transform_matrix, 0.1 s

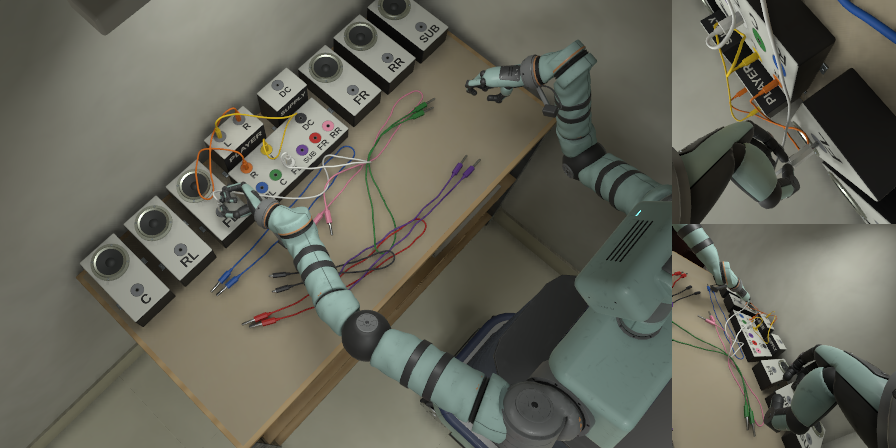R 562 -237 231, 22 13 -97, 83 49 26, 12, tips 14 22 90, 14 57 92, 6 36 62. L 839 285 107, 62 73 -27, -76 65 3, 0, tips 15 -30 90, 16 -47 91, 6 -37 58. Base. Camera 296 486 1421, 23 -24 -94, -73 -68 0
right matrix: -0.505 0.835 0.220 0.562 0.863 0.487 0.132 -0.237 0.003 0.257 -0.966 0.231; gripper: 0.012; thumb: 0.014 0.022 0.090; index: 0.014 0.057 0.092; middle: 0.006 0.036 0.062
left matrix: -0.201 -0.755 0.624 0.839 -0.184 0.655 0.733 0.285 -0.962 0.032 -0.270 0.107; gripper: 0.000; thumb: 0.015 -0.030 0.090; index: 0.016 -0.047 0.091; middle: 0.006 -0.037 0.058
base: 0.000 0.000 0.000

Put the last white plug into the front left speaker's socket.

right index: 0.015 0.058 0.092; middle: 0.006 0.037 0.062
left matrix: -0.200 -0.755 0.624 0.841 -0.184 0.655 0.733 0.287 -0.962 0.032 -0.270 0.107; gripper: 0.004; thumb: 0.015 -0.026 0.090; index: 0.015 -0.052 0.091
